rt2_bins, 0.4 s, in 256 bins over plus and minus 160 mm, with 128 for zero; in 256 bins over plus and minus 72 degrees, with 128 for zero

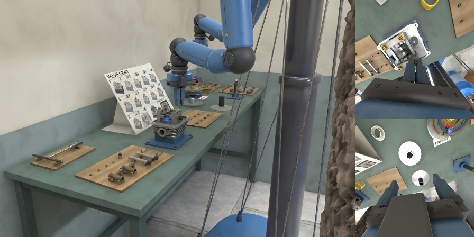R 562 -394 265, 0 0 -100, 0 -100 0, 94. L 310 144 165, 0 0 -100, -46 -89 0, 9. Base. Camera -435 1143 484, 58 -76 -30, -80 -60 0

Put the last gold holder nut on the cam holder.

0 128 128 128 128 128 128 0 128 128 124 128 128 128 255 128 128 128
